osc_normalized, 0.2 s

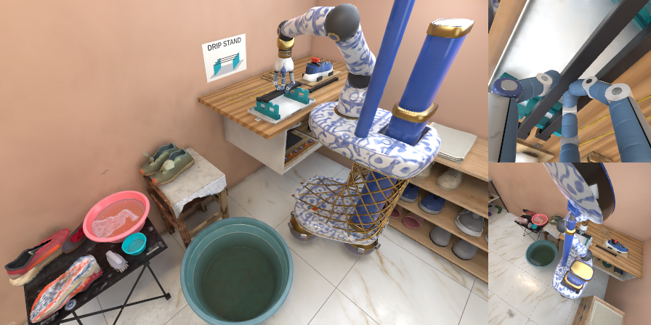R 353 153 942, -2 2 -100, 99 13 -1, 8, tips 0 -21 146, 4 6 142, -8 5 146. Base. Camera -352 1008 1409, 59 -49 -64, -67 -74 -5

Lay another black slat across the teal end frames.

[0.001, 0.002, -0.044, 0.000, 0.000, 0.000, 1.00, 0.000, 0.000, 0.000, 0.001, -0.007, 0.000, -0.006, 0.000, 0.006, 0.000, 0.000, 0.000]
